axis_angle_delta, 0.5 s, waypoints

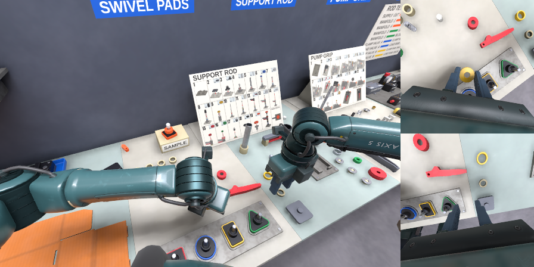R 338 -300 107, -1 0 -100, 19 -98 0, 35. L 353 -98 88, 29 -22 -93, -61 -79 -1, 32. Base. Camera 112 -20 540, 74 -18 -65, -23 -97 0

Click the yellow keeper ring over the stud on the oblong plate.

right position: 0.0 0.0 0.0; rotation: 0.47 -0.06 0.88 0.3
left position: -6.1 -5.8 0.1; rotation: -0.04 0.03 -1.00 7.1; gripper: 2.2
base: 0.0 0.0 0.0
